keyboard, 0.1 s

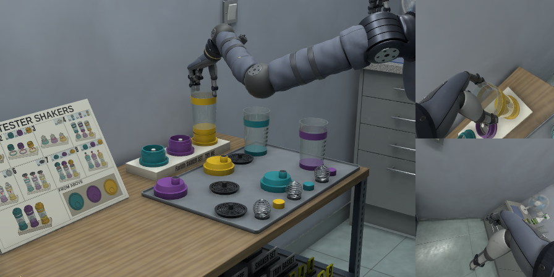R 570 289 2205, 0 100 0, -22 0 98, 96, tips 15 -12 123, 21 106 124, 4 106 125, -13 107 122, -28 104 102. L -11 528 2110, 0 100 0, 65 0 -76, 78, tips 16 0 125, 23 -93 126, 7 -94 125, -10 -43 56, -22 -42 51. Base. Camera 738, 0 31 95, 100 0 0

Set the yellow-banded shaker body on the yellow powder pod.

L> e10 x15
